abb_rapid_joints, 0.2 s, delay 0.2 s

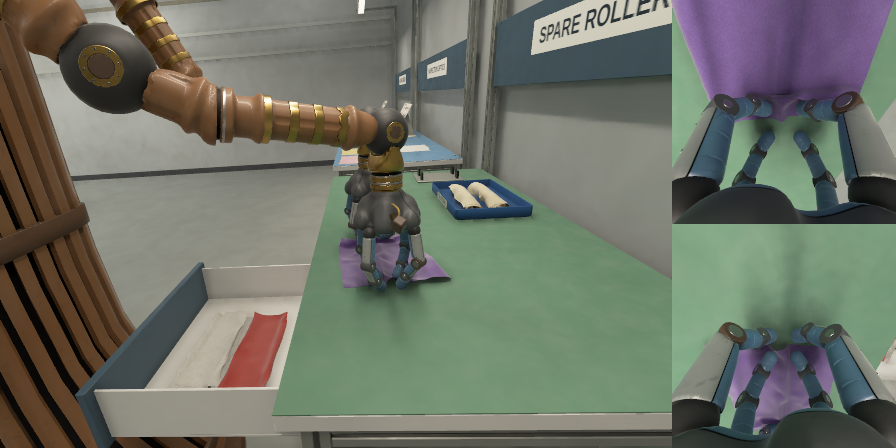R joints -23 32 -1 47 -3 -80 -117, 702 10 840, 0 -5 -100, -78 62 -4, 35, tips 0 -28 179, 27 0 179, 1 27 179, -27 -1 179. L joints 20 20 -28 68 7 -87 61, 675 261 837, -1 5 -100, -59 -81 -3, 51, tips 0 37 176, 36 -1 177, 0 -34 177, -35 0 177. Torso joints 620. Base. Camera 660 -610 1186, -9 93 -34, 100 7 -7
T_ROB_R: MoveAbsJ [-22.8,32.1,-1.0,47.4,-2.5,-80.3,-117.1], vmax, fine, tool0;
T_ROB_R: g_MoveTo 35.4;
T_ROB_R: Set_thumb [0.0,-27.6,179.1];
T_ROB_R: Set_index [27.2,0.0,179.4];
T_ROB_R: Set_middle [0.7,27.4,179.3];
T_ROB_R: Set_ring [-27.4,-0.8,179.4];
T_ROB_L: MoveAbsJ [19.6,20.5,-28.4,67.7,6.9,-86.7,60.7], vmax, fine, tool0;
T_ROB_L: g_MoveTo 51.4;
T_ROB_L: Set_thumb [0.0,36.7,176.5];
T_ROB_L: Set_index [35.7,-0.6,176.6];
T_ROB_L: Set_middle [-0.4,-34.4,176.9];
T_ROB_L: Set_ring [-34.7,0.2,176.9];
Set_torso [620.3];
Set_base [0.0,0.0,0.0];

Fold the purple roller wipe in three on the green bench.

T_ROB_R: MoveAbsJ [-22.8,32.2,-1.0,47.0,-2.5,-80.1,-117.1], vmax, fine, tool0;
T_ROB_R: g_MoveTo 16.1;
T_ROB_R: Set_thumb [0.0,-18.7,176.8];
T_ROB_R: Set_index [17.2,0.0,176.0];
T_ROB_R: Set_middle [0.1,17.2,175.8];
T_ROB_R: Set_ring [-17.0,0.3,176.1];
T_ROB_L: MoveAbsJ [19.5,20.6,-28.4,67.4,6.8,-86.3,61.0], vmax, fine, tool0;
T_ROB_L: g_MoveTo 49.0;
T_ROB_L: Set_thumb [0.0,36.5,177.5];
T_ROB_L: Set_index [35.2,-0.3,176.7];
T_ROB_L: Set_middle [-0.4,-32.0,176.9];
T_ROB_L: Set_ring [-33.7,0.2,176.9];
Set_base [0.0,-0.1,0.0];
